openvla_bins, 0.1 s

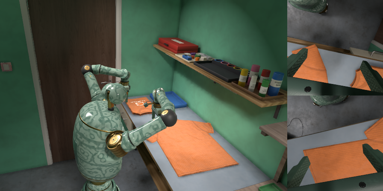R 91 181 1514, -5 91 42, -34 -41 85, 110. L -161 20 1820, -5 91 42, -34 -41 85, 110. Base. Camera 1107, 5 -91 -42

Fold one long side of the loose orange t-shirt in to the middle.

128 128 128 128 128 128 255 128 128 130 127 130 127 255 128 128 128
